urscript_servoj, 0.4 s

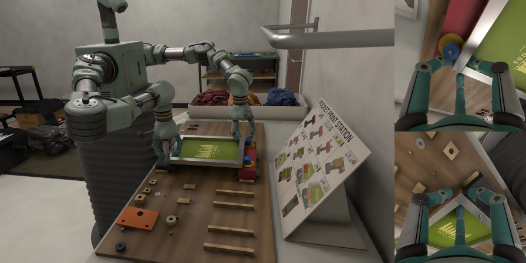R joints 69 63 -82 139 -140 111 114, 324 -270 84, 0 -1 -100, -28 96 -1, 36, tips 0 -26 146, 22 13 147, -23 13 147. L joints 94 -8 -117 55 -95 81 -88, 578 -71 83, 4 0 -100, -55 -84 -2, 34, tips 0 25 146, 22 -13 147, -22 -12 146. Torso joints 328. Base. Camera 620 -1028 521, -22 90 -39, 98 21 -6
servoj([1.2117, 1.0975, -1.4289, 2.4330, -2.4475, 1.9317, 1.9863]) # right
rq_move(191) # right
set_thumb([0.000, -0.026, 0.146]) # right
set_index([0.022, 0.013, 0.147]) # right
set_middle([-0.023, 0.013, 0.147]) # right
servoj([1.6476, -0.1363, -2.0501, 0.9526, -1.6500, 1.4191, -1.5381]) # left
rq_move(193) # left
set_thumb([0.000, 0.025, 0.146]) # left
set_index([0.022, -0.013, 0.147]) # left
set_middle([-0.022, -0.012, 0.146]) # left
set_torso([0.328])
set_base([0.000, 0.000, 0.0000])

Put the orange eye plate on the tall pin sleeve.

set_middle([-0.022, 0.013, 0.146]) # right
servoj([1.6497, -0.1293, -2.0503, 0.9631, -1.6513, 1.4167, -1.5343]) # left
rq_move(191) # left
set_thumb([0.000, 0.026, 0.146]) # left
set_middle([-0.022, -0.013, 0.146]) # left
set_base([0.000, 0.000, 0.0005])
